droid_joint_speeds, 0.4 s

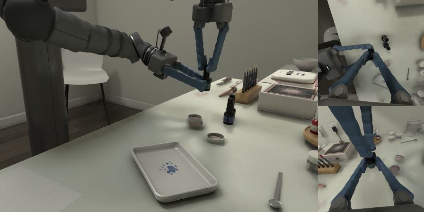R joints 56 9 -97 90 15 -100 131, 621 50 98, 94 0 -34, 0 -100 -1, 26. L joints 75 12 -76 65 110 -114 -22, 628 50 148, 0 0 -100, 94 -34 0, 12. Camera 857 -649 264, -45 84 -31, 88 48 2

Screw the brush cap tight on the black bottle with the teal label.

[0.00, 0.00, 0.00, 0.00, 0.00, 0.00, 0.00, 1.00, -0.03, 0.01, 0.05, 0.03, -0.04, -0.03, -0.42, 1.00]
